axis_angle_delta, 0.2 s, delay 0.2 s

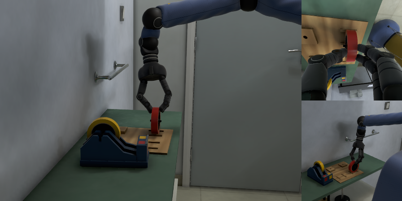R 835 -217 889, -24 32 -92, -95 -27 15, 20, tips 0 -22 177, 15 21 178, -15 20 178. Base. Camera 411 1140 1236, 30 -93 -22, -95 -31 1

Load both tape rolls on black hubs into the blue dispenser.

position: 0.0 0.2 1.0; rotation: -0.69 0.40 0.60 1.7; gripper: 0.5; thumb: 0.0 1.4 -0.5; index: 0.0 -1.2 -0.4; middle: 0.0 -1.1 -0.4
base: 0.0 0.0 0.0
